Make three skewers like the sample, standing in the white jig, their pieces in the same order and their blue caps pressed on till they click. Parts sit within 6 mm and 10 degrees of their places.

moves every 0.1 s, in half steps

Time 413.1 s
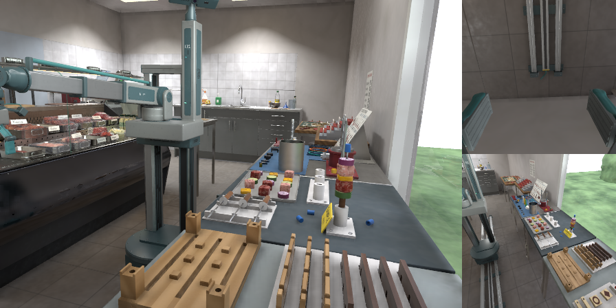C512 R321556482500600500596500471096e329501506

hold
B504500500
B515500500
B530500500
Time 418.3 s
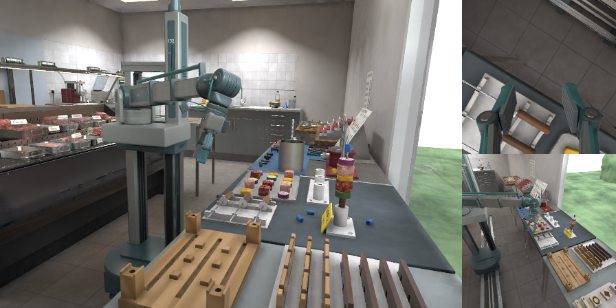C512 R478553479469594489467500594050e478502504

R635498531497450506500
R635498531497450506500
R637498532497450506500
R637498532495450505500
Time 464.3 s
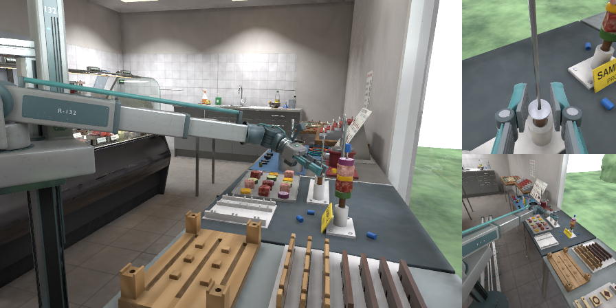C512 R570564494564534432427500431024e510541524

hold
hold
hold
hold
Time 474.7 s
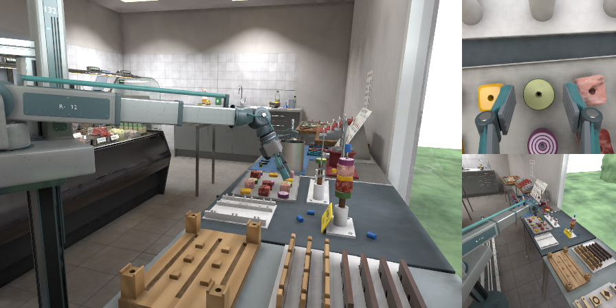C512 R550579528548587486471500404051e499527527

R502546502
R502536500
R500522500
R500512500
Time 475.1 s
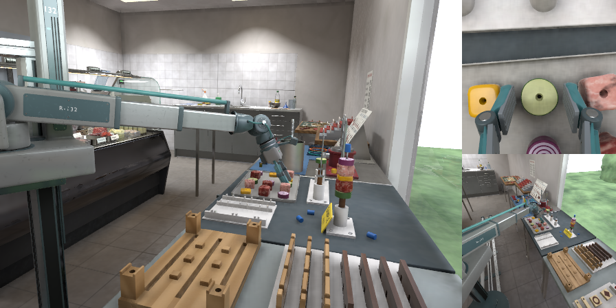C512 R550585528548586486471500404051e500533527

hold
R500502500500500500483
hold
hold
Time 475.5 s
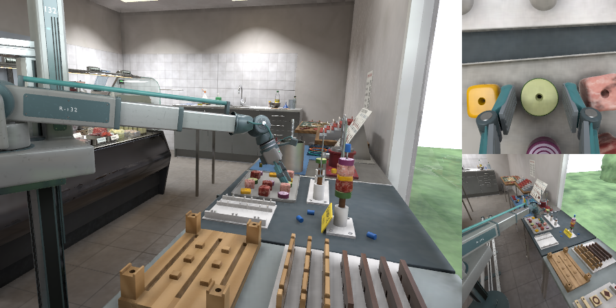C512 R550585528548586486471500404050e500533527

hold
hold
hold
hold
hold
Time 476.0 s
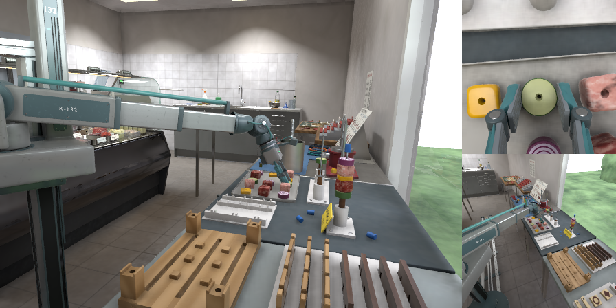C512 R550585528548586486471500404037e500533527

R500478500
R500452500
R500416500
R498392498
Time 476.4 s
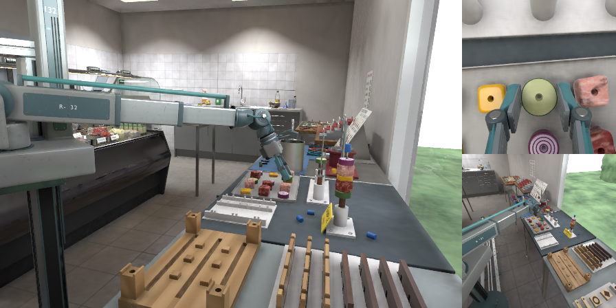C512 R550579528548586486471500404037e500528527

R498376498
R497368495
R497366495
R497364493
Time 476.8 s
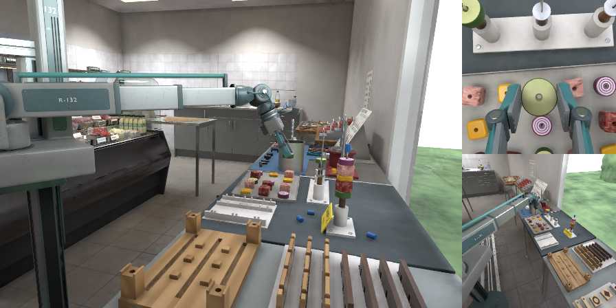C512 R550555527548587486471501404037e499509527

R497366493
R501366494
R518374488
R541390482
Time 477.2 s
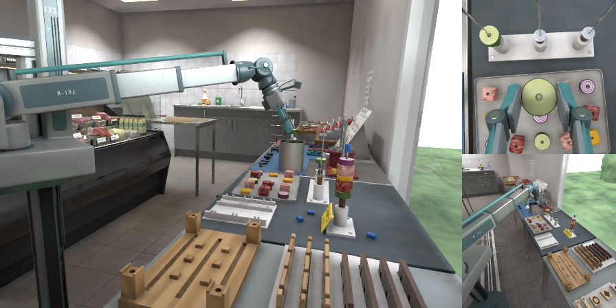C512 R551533526548586486471500404037e500490526

R575426472
R602464466
R614494464
R610510465
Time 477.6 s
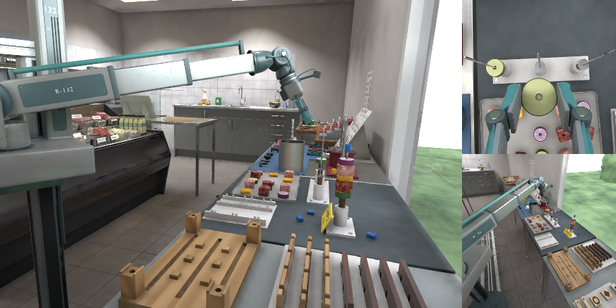C512 R567526520548587486471500404037e514481522

R589516470
R564514479
R538508487
hold
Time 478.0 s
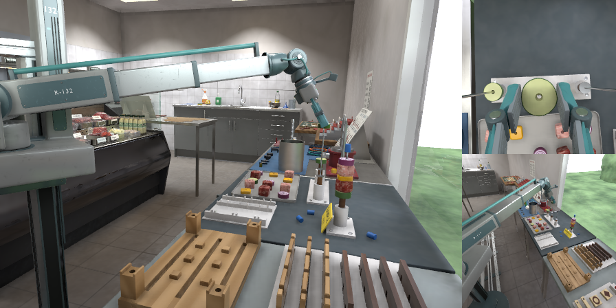C512 R577528517548587486471500404037e526483518

hold
hold
hold
R500516500
R500532500
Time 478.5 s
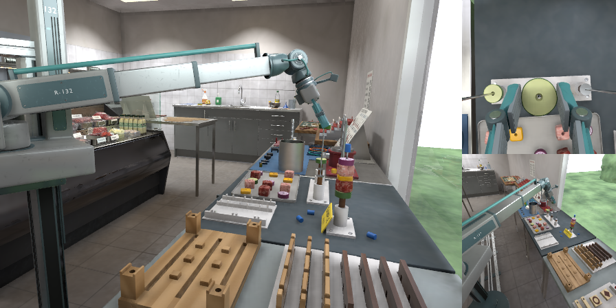C512 R577529517548586486471500404037e526484518

R502554500
R502572500
R500590500
R500606502
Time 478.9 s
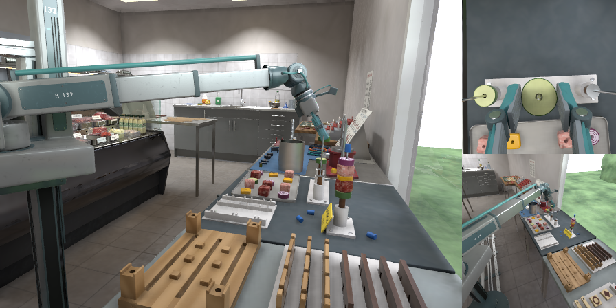C512 R578542517548587486471500404037e527493518

R498614502
R500610502
R500592500
R498568500500500502514
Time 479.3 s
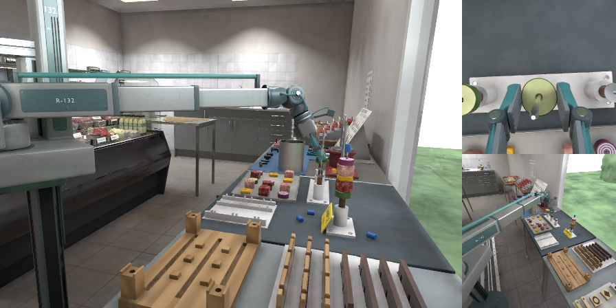C512 R578559517548586486471500404037e526509519

R500540500
hold
R500506500
hold
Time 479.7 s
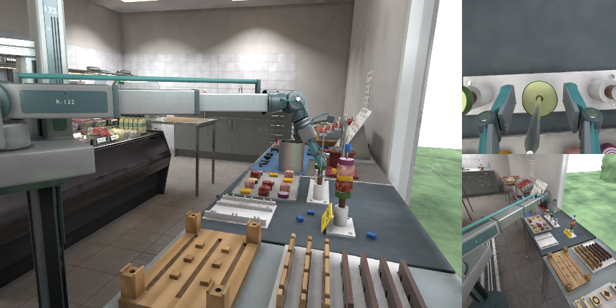C512 R578563517548587485471500404051e527514519

hold
hold
hold
R475496507
R449494515500502500500
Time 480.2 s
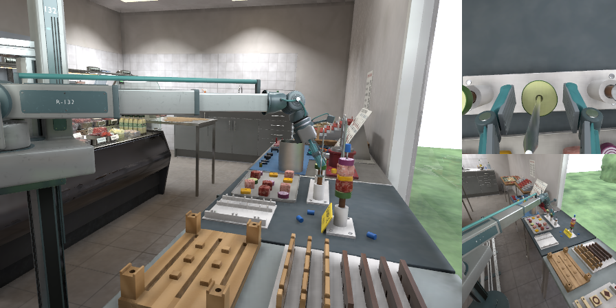C512 R577563517547587486471500404051e526513519

R418498525500512500500
R400504532500524498500
R396514534500536500500
R398520534500544500500
